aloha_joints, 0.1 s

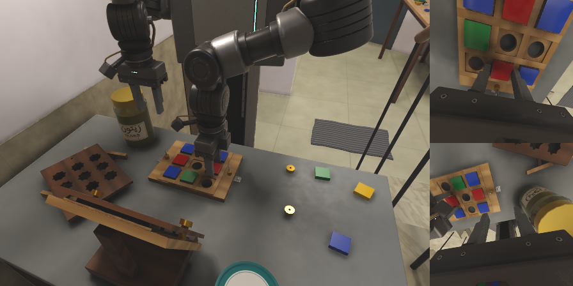R joints 122 26 -112 133 -65 16 27, 396 -175 176, 1 0 -100, -20 -98 0, 49. L joints 97 -2 -111 99 -69 4 89, 449 -1 35, 0 0 -100, -98 20 0, 42. Torso joints 654. Base. Camera 913 101 517, -75 -15 -65, -17 98 -4
[1.698, -0.034, -1.929, 1.728, -1.196, 0.068, 1.553, 0.38, 2.135, 0.447, -1.960, 2.329, -1.133, 0.274, 0.472, 0.44, 0.654, 0.000, 0.000, 0.000]

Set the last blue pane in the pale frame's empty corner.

[1.732, 0.029, -1.912, 1.783, -1.210, 0.085, 1.543, 0.38, 2.134, 0.444, -1.960, 2.327, -1.133, 0.275, 0.473, 0.44, 0.654, 0.000, 0.000, 0.000]
